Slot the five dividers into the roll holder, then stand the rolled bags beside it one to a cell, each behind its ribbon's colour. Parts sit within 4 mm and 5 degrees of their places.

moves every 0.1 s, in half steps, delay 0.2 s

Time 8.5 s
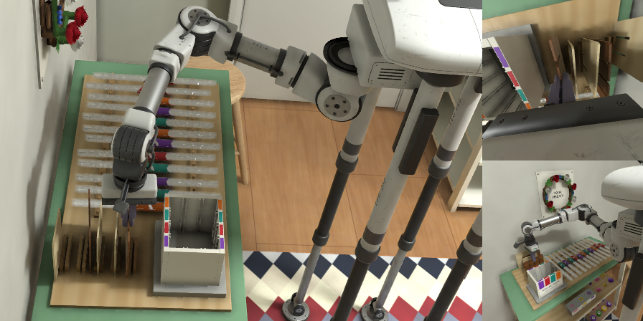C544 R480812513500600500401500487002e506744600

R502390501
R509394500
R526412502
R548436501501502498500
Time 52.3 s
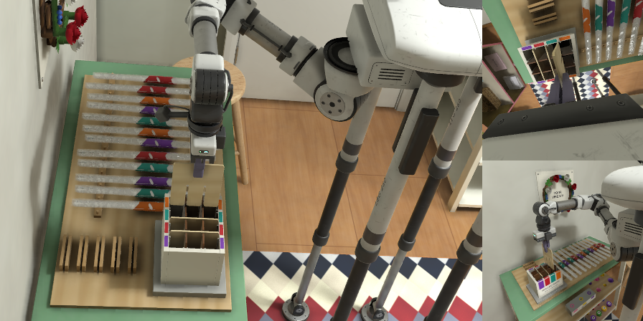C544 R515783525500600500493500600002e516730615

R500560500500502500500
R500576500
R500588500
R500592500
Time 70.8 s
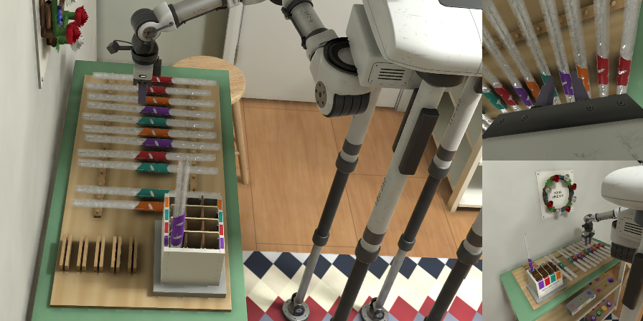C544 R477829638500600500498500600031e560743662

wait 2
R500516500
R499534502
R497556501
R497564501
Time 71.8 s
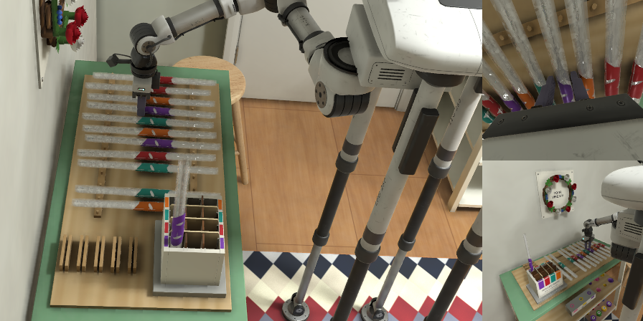C544 R476841638500600499498501600031e558749662

hold
R500500500500500500485
hold
hold
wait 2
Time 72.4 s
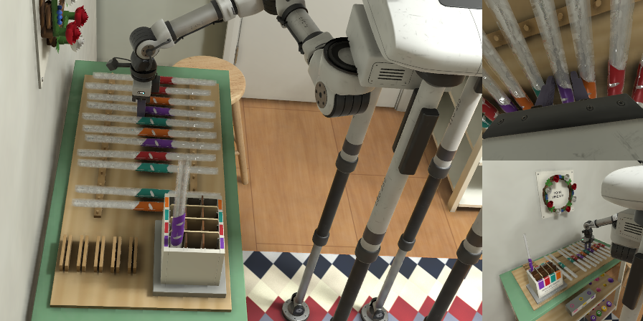C544 R476842638500600500498500600031e557750662

hold
hold
hold
R500490500500500500497
R500476500500500500496
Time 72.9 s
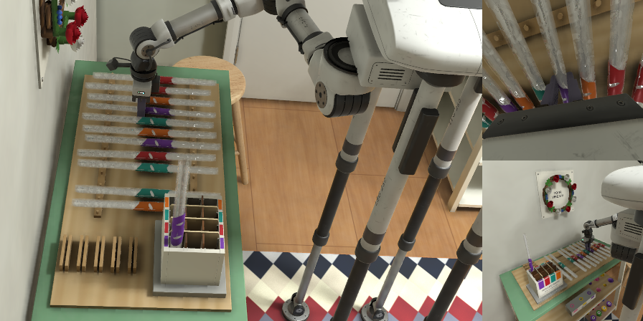C544 R476842638500600500498500600017e557750662

R503458495497498501490
R504444487496496505500
R507436472491492509503
R508456475
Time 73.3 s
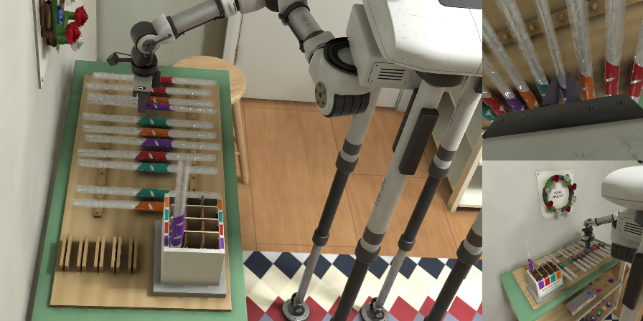C544 R476837638499600499497501600013e558748662

R504482487496496503500
R501500498
hold
hold
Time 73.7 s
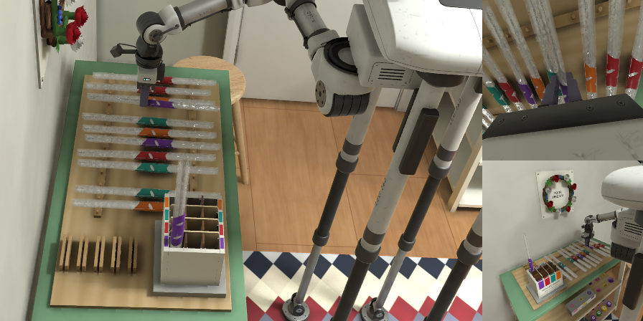C544 R478829634496600495493505600016e563744663

hold
R500500500
hold
hold
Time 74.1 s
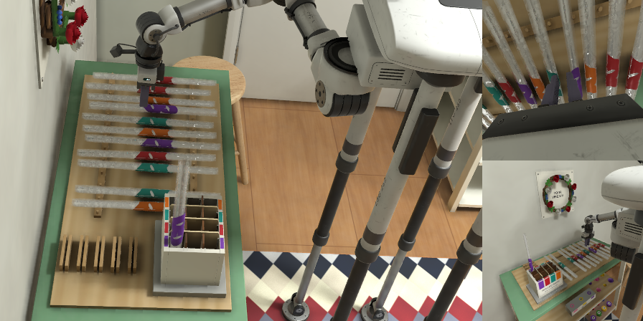C544 R478830634496600495493505600016e563744663

R502502510503500499510
R504506520504500495500
R505508527505502494500
R506508525505502494500
R503504517
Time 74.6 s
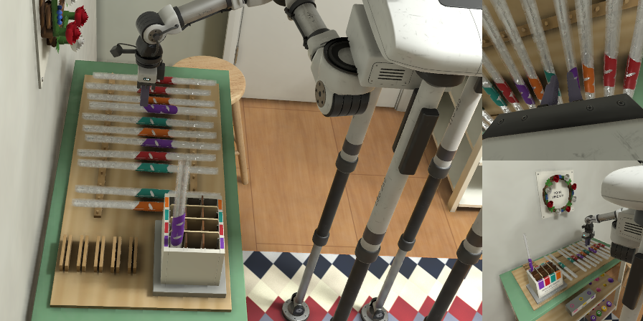C544 R478830636497600496493503600025e563744663

R501504507503500499500
R500514500
R501528498
R500542500
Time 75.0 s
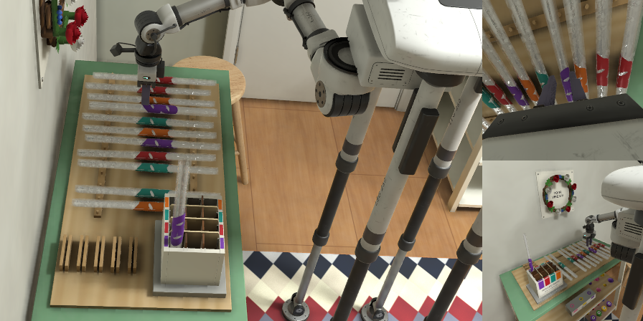C544 R478831639500600499494501600026e562744662

R500546500
R500538500
R500526500
hold
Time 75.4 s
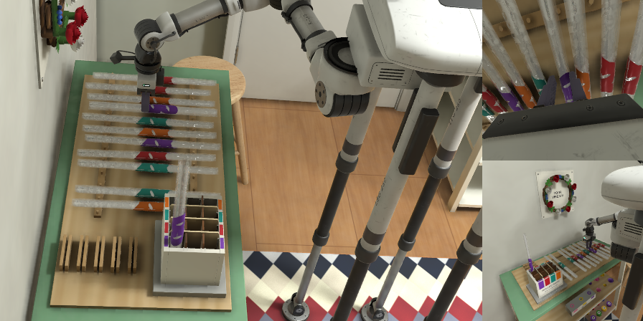C544 R479838639500600499494501600026e560748663

R500504500
hold
R500500500500500500484
hold
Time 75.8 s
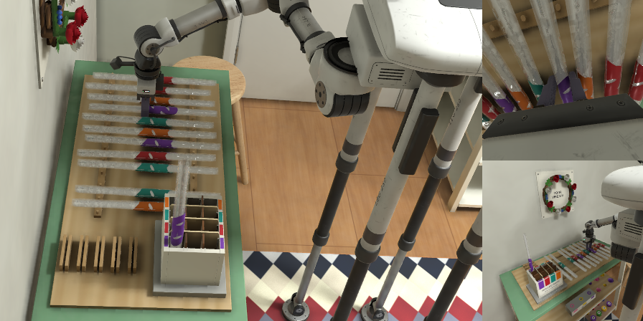C544 R479842639500600499494501600026e560749663

hold
hold
hold
hold
hold
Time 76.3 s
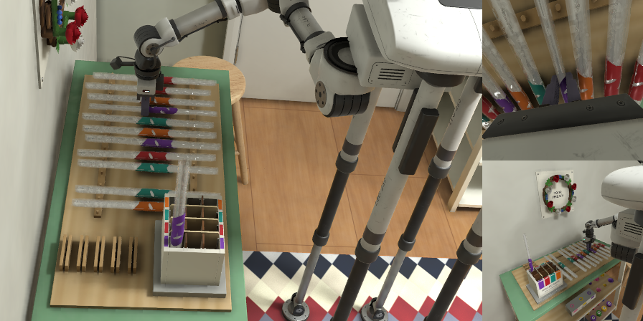C544 R479842639500600499494501600014e560749663

R500500500500500500496
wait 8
R500488500
R501474498
R504452493497498501500
R506438483494494504500
R511430463488488510500
R514428444484484514500
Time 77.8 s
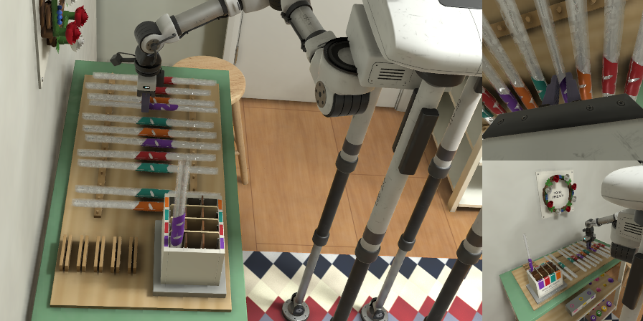C544 R479837639499600499494501600014e561747663

R520432427478480518500
R522436419474478521500
R524438414472476524500
R524438414472476524500
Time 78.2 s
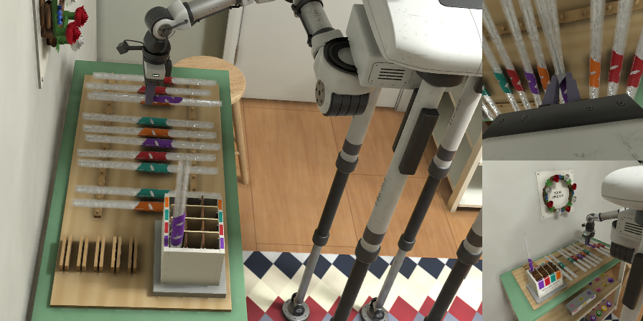C544 R482823629491599488483510598014e570742665

R526436415473476523500
R526436415473474523500
R527436413473474523500
R525436412473476523500
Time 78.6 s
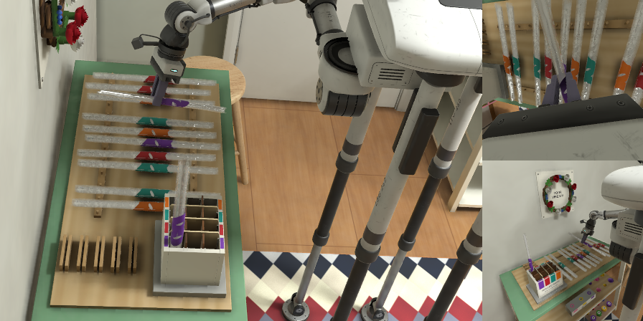C544 R487810612479593469465523591014e581745667

R527436413472476522500
R526434415471476523500
R528434416472474524500
R528434416473474523500
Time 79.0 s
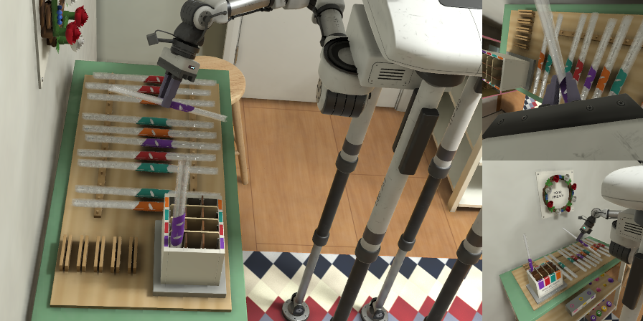C544 R492797595472581449446531578014e588752669

R529434414473476523500
R531434415473476523500
R531432415472476524500
R530432417473474523500
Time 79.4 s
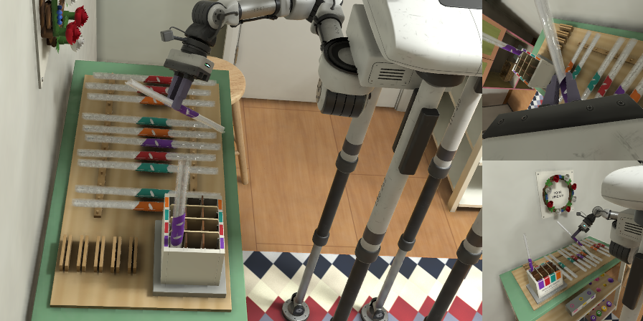C544 R498784578471565430429534561014e589762670

R530432417473476523500
R533434416473476523500
R533432418472476524500
R532434418473474523500
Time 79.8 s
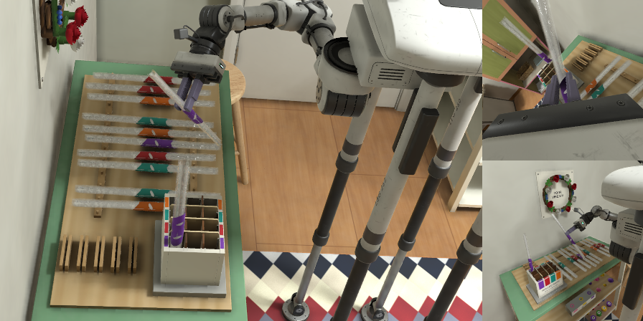C544 R505770561475547415415531542014e583772668

R530442412473476523500
R527452404473476523500
R521468394476478522500
R516482385477478520500
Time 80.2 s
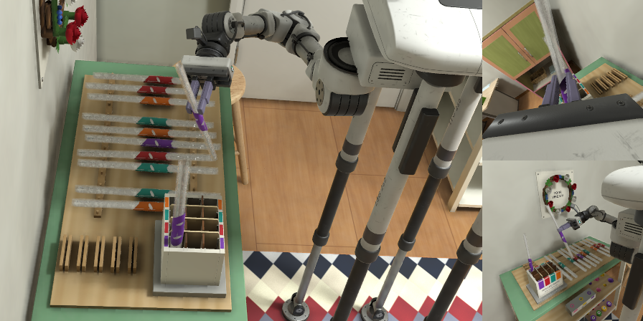C544 R511757544485527405405522522014e570781665

R513492379477480520500
R511496378478482518500
R509500386483484516500
R508502402487488514500
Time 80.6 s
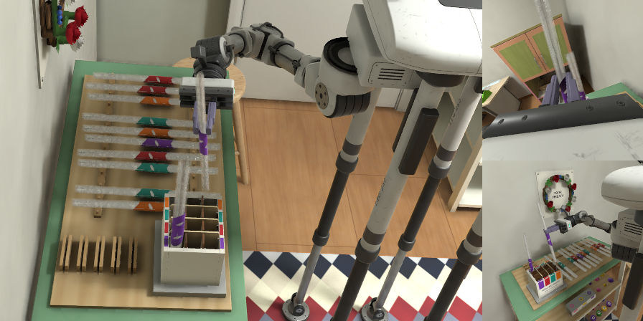C544 R515753525496512401401512506014e550787655

R505504427492494507500
R501504453496498503500
R500502478
R501500494499500502500
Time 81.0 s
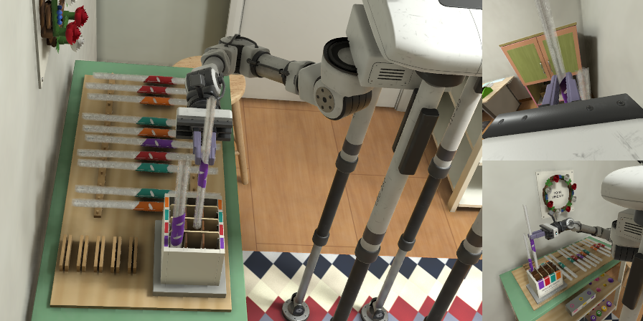C544 R517753502506500400400501494014e534788642

R500500500
R499500502500500500500
hold
hold
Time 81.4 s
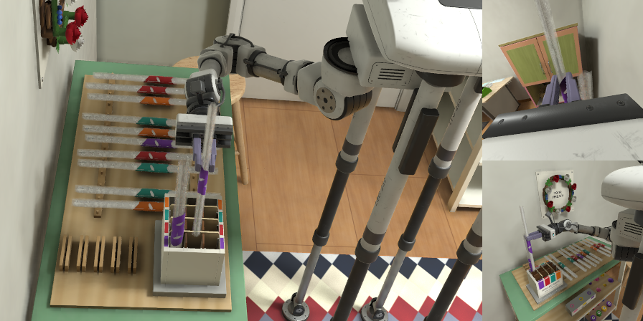C544 R517753499506499400400500494014e531787640

R500510500
R500524500
R500552500
R500578500
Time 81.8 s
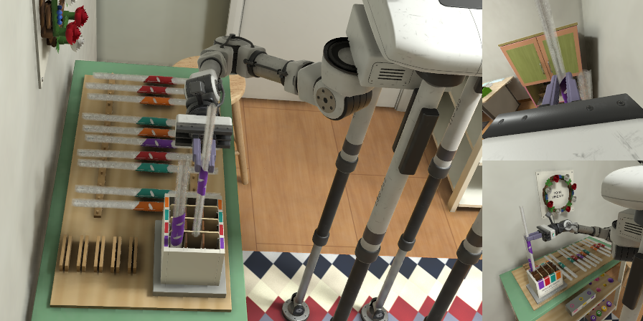C544 R517754499506499400400500494014e532787640

R500598500
R500606500
R500602500
R500588500
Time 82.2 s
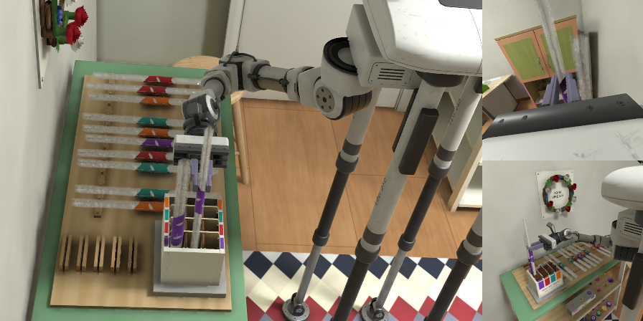C544 R517770500506499400400500494014e537799640

R500564500
R500544500
R500526500
R500514500
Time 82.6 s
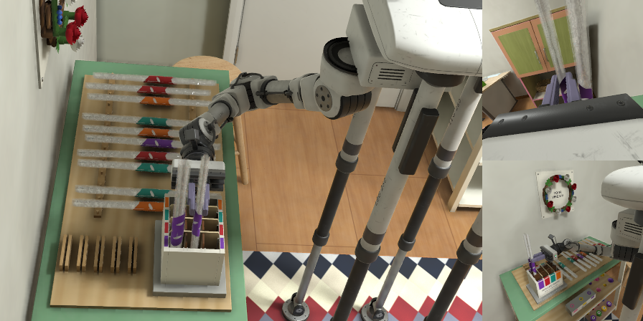C544 R517785499506499400400500494014e547813637

hold
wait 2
R500502500
R500504500
hold
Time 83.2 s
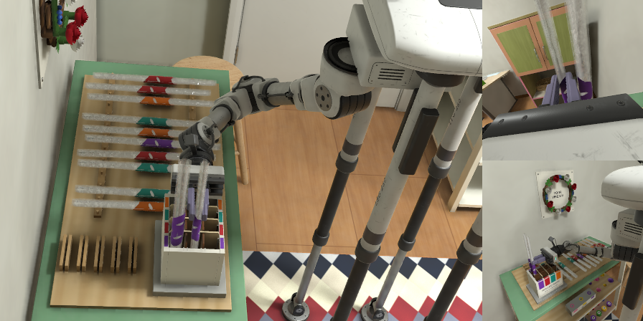C544 R517788499506499400400500494014e549815637

hold
hold
R500502500
R500504500
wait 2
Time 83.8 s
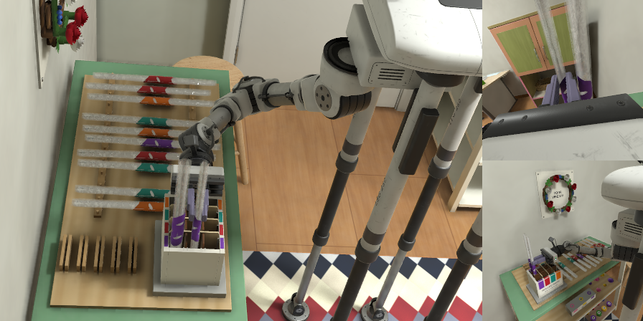C544 R517788499506499400400500494014e550816637

R498506499500500500512
hold
hold
hold
hold
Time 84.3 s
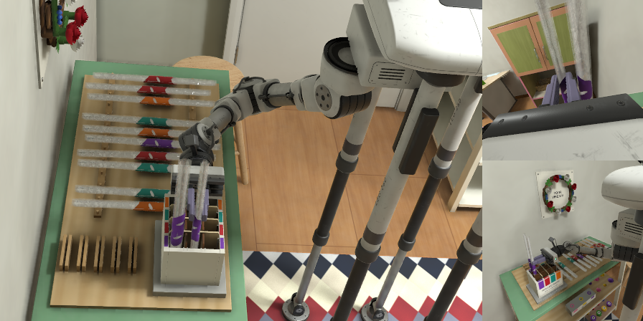C544 R517788500506499400400500494014e550816637

hold
hold
hold
hold
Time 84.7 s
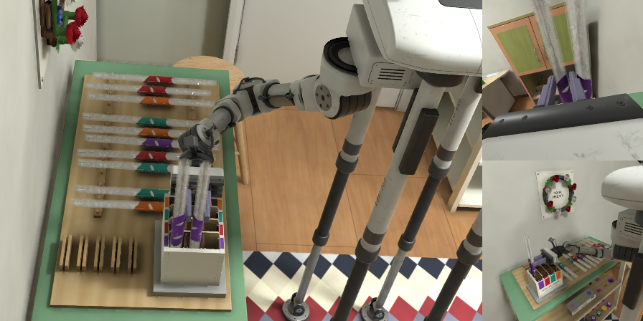C544 R517789499506499400400500494026e550817636

R500500509
R500500522
R499500542
R496500558
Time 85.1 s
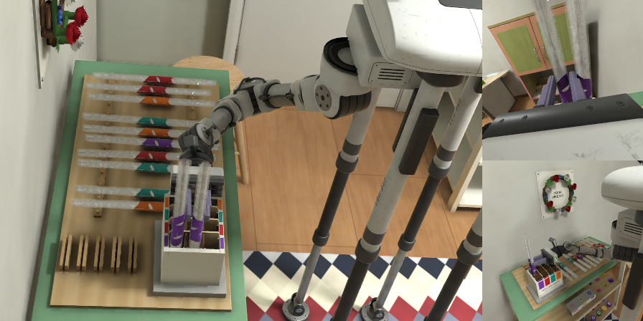C544 R516789500506499400400500494026e551817637

R492500574503500499500
R491504582504504495500
R485508580509508491500
R483512572513512486500
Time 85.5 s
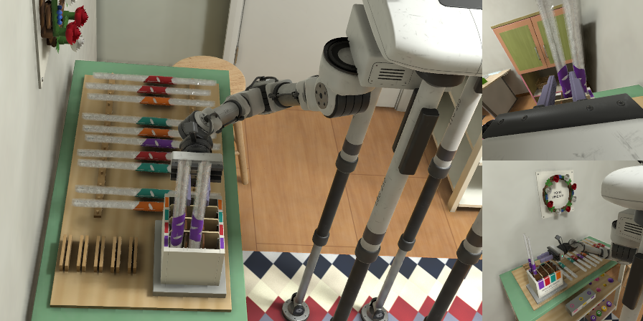C544 R515789513505500400400501495026e560818641

R475514564520518483500
R473518560524522478500
R472520557525524477500
R472520557524524478500e520416550
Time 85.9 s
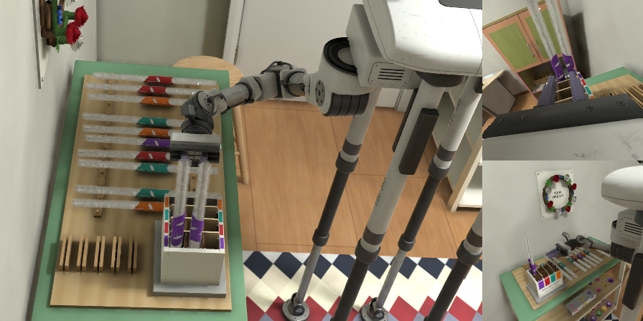C544 R512792527495510401401510506026e570812651

R474518558524524478500e519416543
R473520560524522478500e515410538
R473520560525522477500e510404534
R473520560525524477500
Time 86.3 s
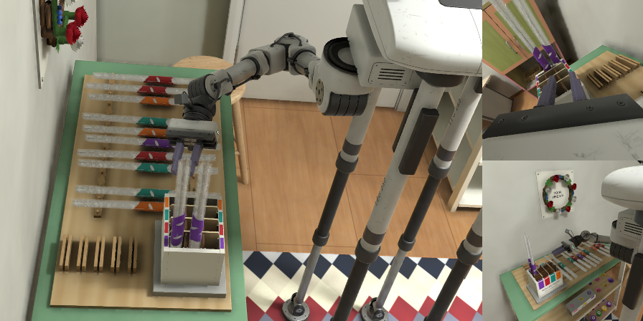C544 R506796538482529406406523525026e574795661

R473518560526524479500
R474520561526524479500
R474520561524524478500
R474520561525524477503
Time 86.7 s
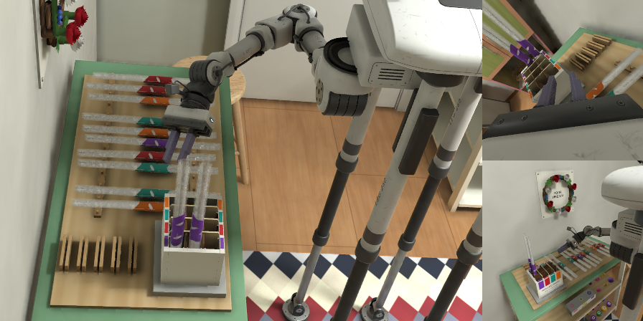C544 R501800550474547416416531544026e576775667

R474522561525524477500
R477526560525524477500
R478530558524524478500
R478532558524522478500
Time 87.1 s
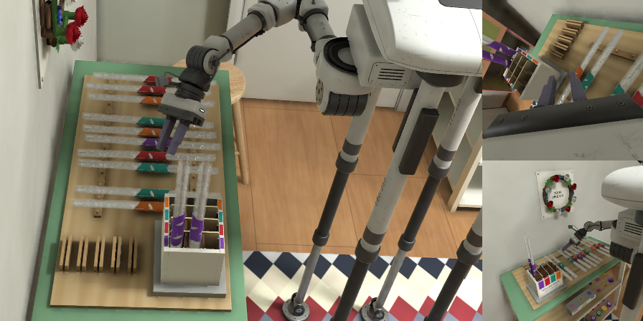C544 R496804562470565430430535562026e576757668

R478534558527522477500
R478534558527524477500
R479534556525524477500
R481534557524524478500
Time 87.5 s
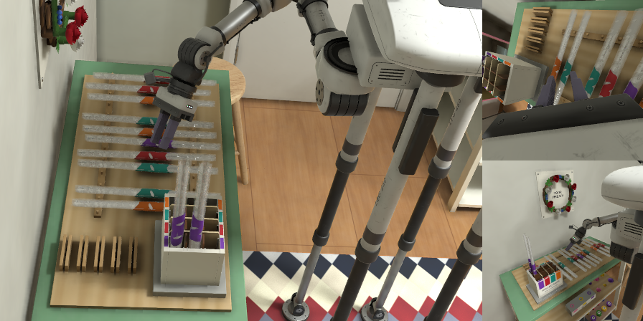C544 R491811574472580448446532578029e572742665

R481534557524524478500e464484482
R481532557526524479500e464498487
R481532557525522477500e460504487
R482532558525522477500e458508486
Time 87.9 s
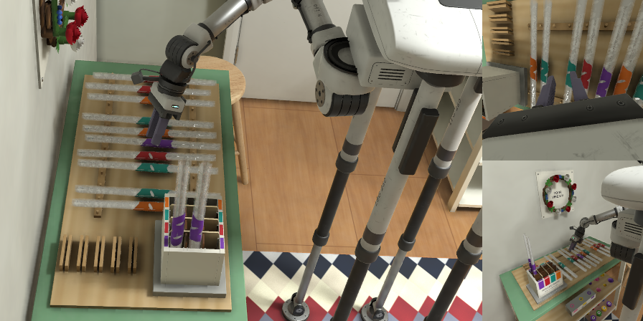C544 R487818585478591466465525590029e566733661

R482532558525524477500e455506482
R483532556526524479500e452498476
R483526552523522480500e456492476
R487522545520518483500
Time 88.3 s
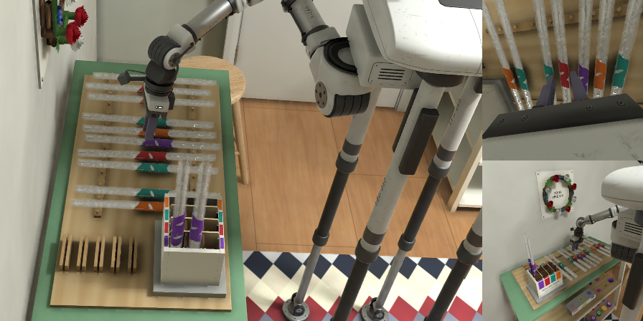C544 R483824597489598485483513598029e558735659

R491516531515512487500
R495512520511508492500
hold
R498502504
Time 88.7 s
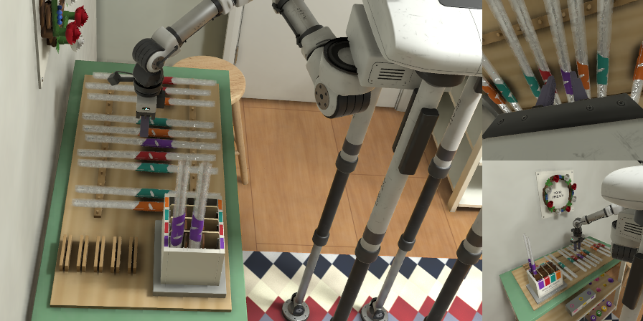C544 R481828605499600498495502600029e550734654

hold
R500500500
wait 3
R500516500
R500534500
R498554499
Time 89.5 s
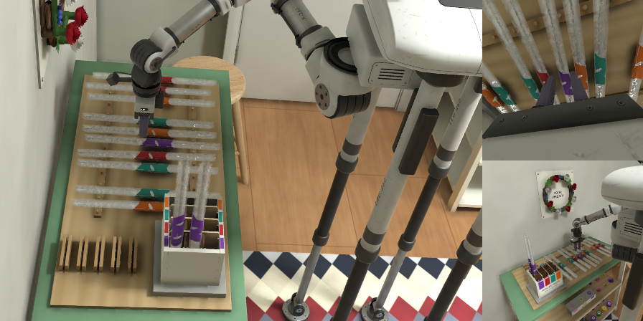C544 R481829606500600499496501600029e549734654

R497562501
R500554500
R500534500
R500514500
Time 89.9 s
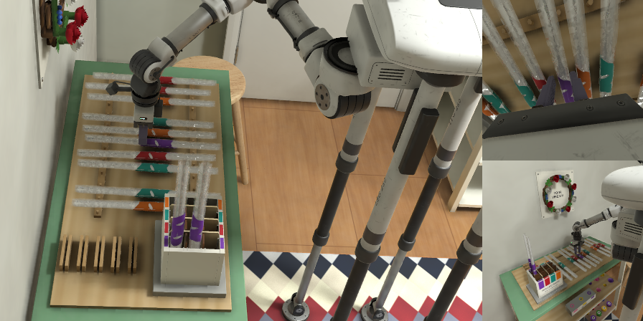C544 R480838606500600499496501600029e546739654

hold
hold
R500500500500500500487
hold
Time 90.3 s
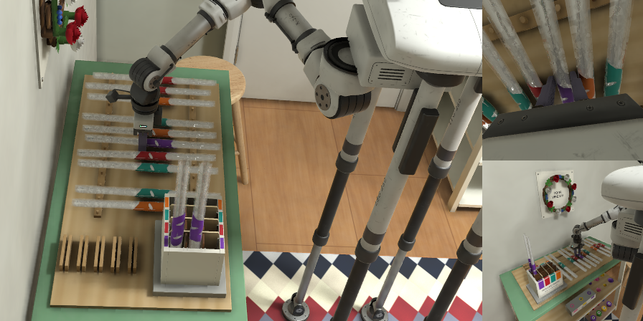C544 R480842606500600499496501600029e545742654

hold
hold
hold
hold
hold
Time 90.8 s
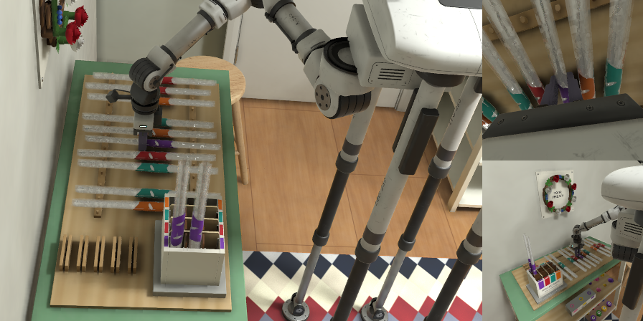C544 R480842606500600499496501600018e545742654

hold
R500488500
R500472500
R503450495497498501500
R506434487493494505500
R515428474488488512500
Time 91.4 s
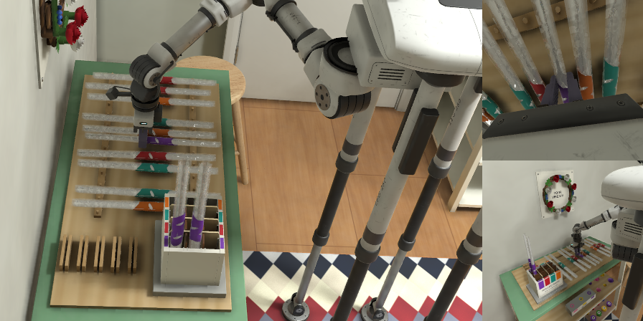C544 R480840606500600499496501600017e546740654

R521428461483484516500
R527432451478480518500
R528436447476476522500
R530438443473474523500
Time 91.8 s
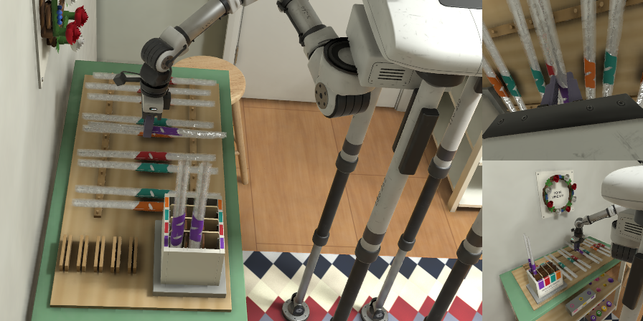C544 R484825600492599490487509599017e554734656

R533438443473476523500
R532436444473476523500
R532436444473476523500
R532436444472474524500
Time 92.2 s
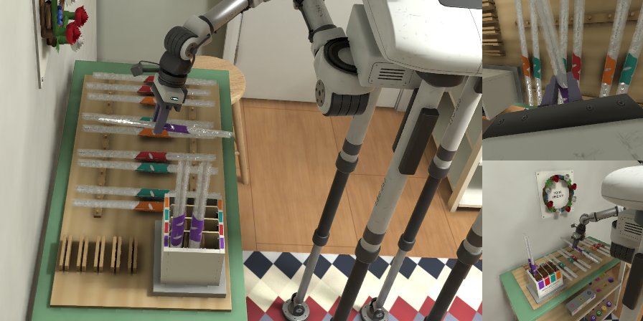C544 R490812589480594471468522592017e567734662

R533436443472476524500
R535436443473476523500
R535436443473476523500
R535434443475474523500
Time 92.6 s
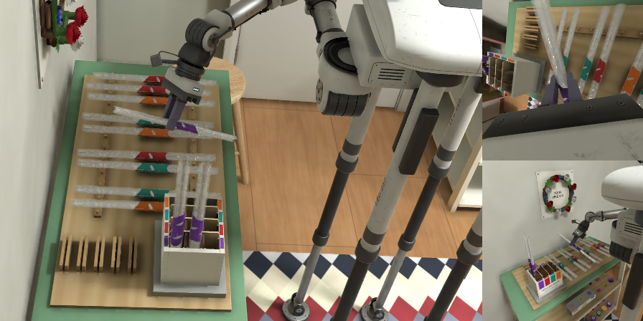C544 R497799578472582450449531580017e579741667

R535434443475474523500
R536434444473474523500
R536434444473476523500
R535432446473476523500
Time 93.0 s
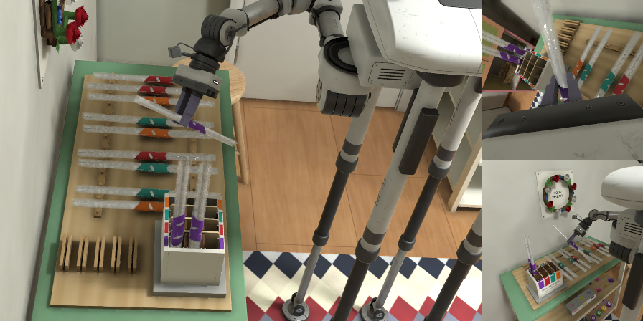C544 R503787568470570435433533566017e586752669

R538432445473476523500
R538434445473474523500
R538434445473474523500
R538432445473474523500
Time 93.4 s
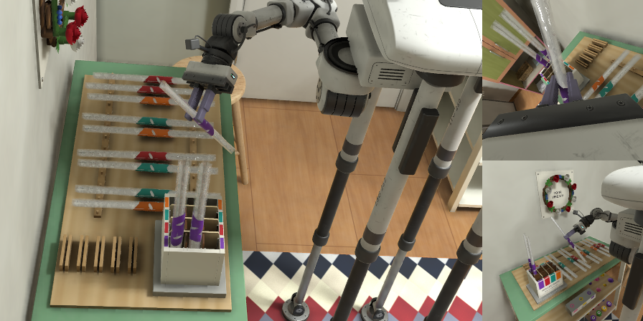C544 R511772556473549417417532545017e586766669

R538432445473476523500
R535442437475476523500
R530452426475476523500
R521468408476476522500
